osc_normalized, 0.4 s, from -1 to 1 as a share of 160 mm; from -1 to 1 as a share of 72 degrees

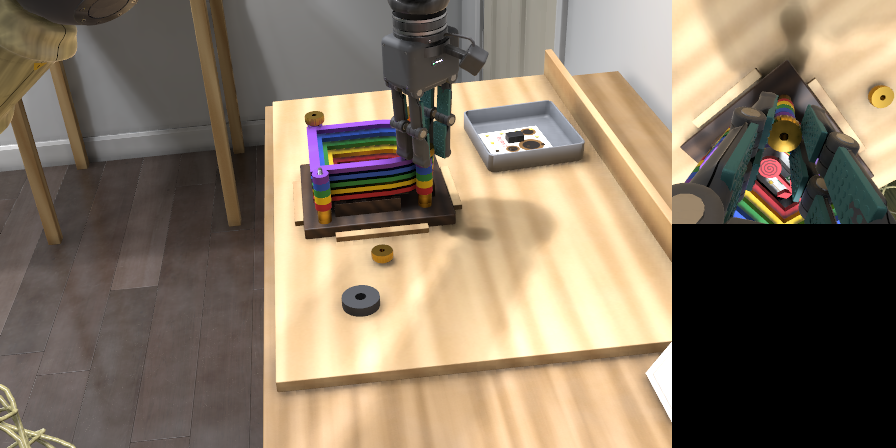R 758 -268 121, 0 0 -100, -97 -24 0, 22. Camera 277 -1131 640, 32 78 -54, 90 -42 -8

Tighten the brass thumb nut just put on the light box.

[0.000, 0.000, 0.000, -0.003, 0.006, -0.684, 0.76]
